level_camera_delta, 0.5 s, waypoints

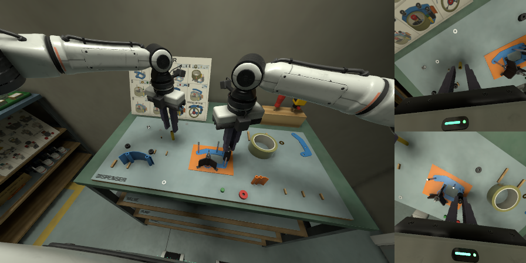R 112 370 289, 1 100 0, 98 -1 19, 13. L -107 374 393, -1 100 0, 88 1 -48, 29. Base. Head 8 45. Camera 464, 0 71 70, 100 0 0

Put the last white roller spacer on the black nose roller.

R500509501500500500495 L500500500 B500500500
